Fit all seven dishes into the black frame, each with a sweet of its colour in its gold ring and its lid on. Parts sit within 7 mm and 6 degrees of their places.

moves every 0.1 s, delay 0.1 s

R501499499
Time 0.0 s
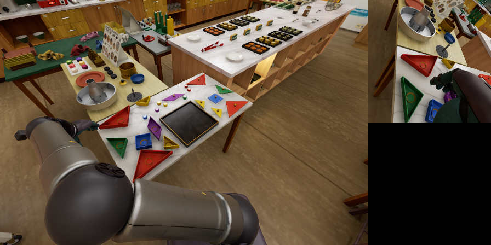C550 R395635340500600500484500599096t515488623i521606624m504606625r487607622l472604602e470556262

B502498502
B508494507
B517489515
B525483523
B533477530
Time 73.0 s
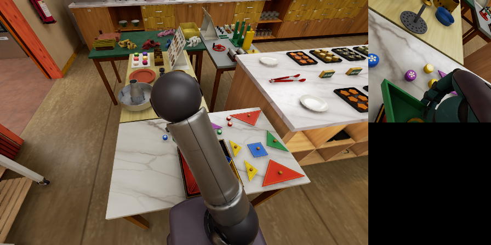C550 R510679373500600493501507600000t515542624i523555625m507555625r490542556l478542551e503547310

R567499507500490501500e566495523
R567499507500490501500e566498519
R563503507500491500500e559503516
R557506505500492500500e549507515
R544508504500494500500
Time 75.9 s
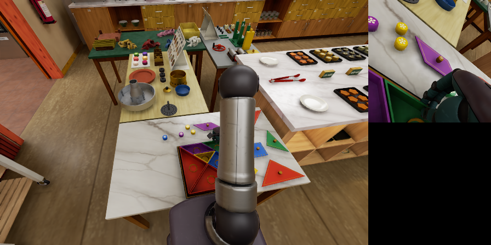C550 R548694377500600492483508598000t515542624i524555625m506555625r490543556l478542550e534559331

hold
Rt502514495i498494498m499494497
Rt501505498i499498499m500498499
Rt500499500i500501500m500501500
Rt500497500i501503500m500503500
Rt500495500i500505500m500505500
Rt500490500i500508500m500509500r500498504l500499503
Rt500492500i499505500m500505500r500499503
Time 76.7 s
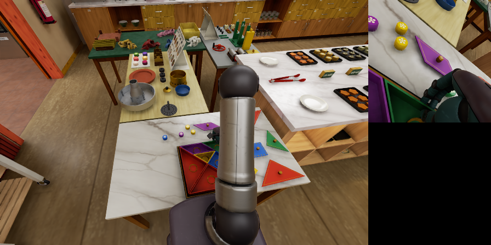C550 R548694377500600492483508598009t515536625i524560625m506561625r490542556l478541551e534559331

Rt500495500m500502501r500498507l501498506
Rr500499504l501499503
Rm500499500l500500502
R500499499r500500502l500500502
R500495499r500500502
R500491499r500500502
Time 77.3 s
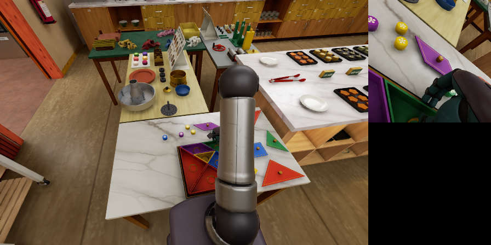C550 R548694377500600492483508598016t515531625i524563625m506562625r490540563l478540557e534558331

R500486500r500500502l500500502
R500482500r500500502
R500479499
R501479499l501500501
R501483499
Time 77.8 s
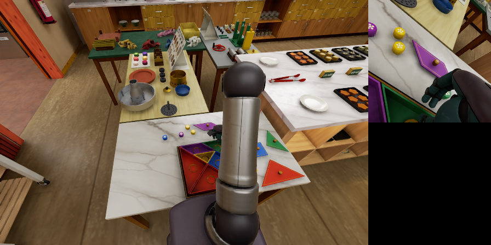C550 R548687377500600492483508598016t515531625i524563625m506562625r490540566l478540559e536552325

R501489499
R500494499
hold
hold
R500499499
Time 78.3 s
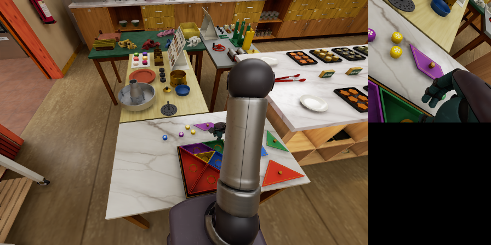C550 R548683377500600492483508598016t515531625i524563625m506562625r490540566l479539560e536550323

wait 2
Rt500496501i500506502m500497498
Rt499483502i498520503m499486486
Rt499468501i496533501m499482468
Rt500463498i493535497m500486458
Rt501472496i495524495m501495469
Ri495512496m501499484
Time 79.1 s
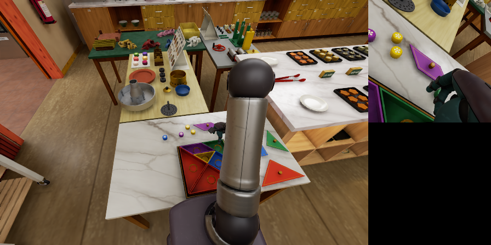C550 R548683377500600492483508598058t515498626i519599626m505543587r490540566l479539560e536550323

Rm500499494
Rm500500495
Rt500499500
Rt500506502i500494502
R504499504500498500500t500518502i500482502m500500499
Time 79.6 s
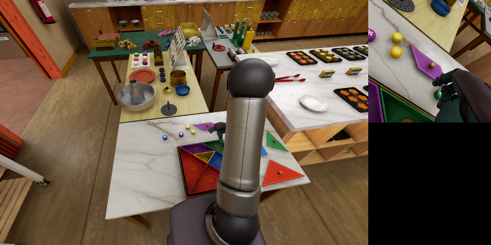C550 R548683377500600492483508598072t515488623i515606623m506544575r490540566l479539560e536550323

R508500510501495500500t500516501
R518500523502488500500t500511500i500488500e513512512
R528501535503481500500t500509499i500490499e518521519
R536501545503475500500t500502500i500499500
R540501549502471501500t500509500i500493500m500500499r500500499l500500499
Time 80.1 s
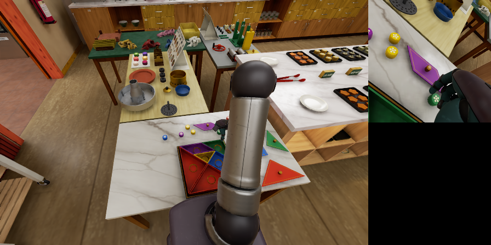C550 R554684386501600494467506594041t515507624i515584625m506543574r490540566l479539560e542556328

R542502550502470501500t500505500i500495500m501500500r499500500l500499500
R542504550503470501500t500504500i500495500m501500500r500500501
R541508549503471501500t500503500i500497500m500500501r500500501
R538512546503472502500t500501500i500497500m499500500
R530513536502477501500t500508499i501491499m499500498r500500498l500501498
